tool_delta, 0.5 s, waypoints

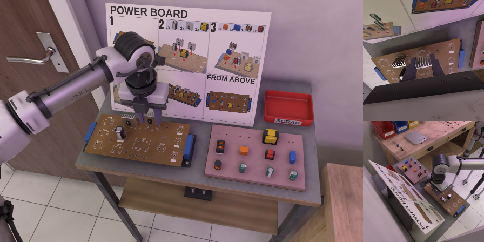R -118 604 458, 0 100 0, 98 0 -20, 33. Camera 675, -5 80 59, 100 6 0

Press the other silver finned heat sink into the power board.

R500500513500500500490
